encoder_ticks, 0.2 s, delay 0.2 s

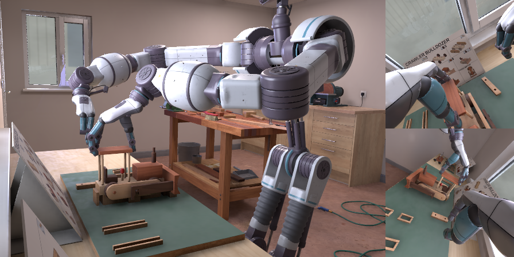R joints 100 48 -104 76 127 -55 -67, 760 -259 185, 0 0 -100, 18 98 0, 13, tips 21 35 153, 23 81 155, 9 54 92. L joints 82 33 -80 104 39 -76 74, 728 1 198, 1 -8 -100, -100 0 -1, 104, tips 21 5 154, 33 -121 156, 9 -118 155. Torso joints 547. Base. Camera 1010 1079 437, -46 -87 -15, -89 46 3
3185,2597,868,2918,3497,1418,1285,13,21,35,153,23,81,155,9,54,92,2981,2421,1139,3230,2497,1179,2888,104,21,5,154,33,-121,156,9,-118,155,547,0,0,2048

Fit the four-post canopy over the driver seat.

3185,2596,868,2917,3497,1417,1285,13,21,34,153,23,80,155,9,54,92,2973,2422,1138,3227,2492,1188,2887,89,22,-37,155,32,-106,158,8,-101,154,547,0,0,2048
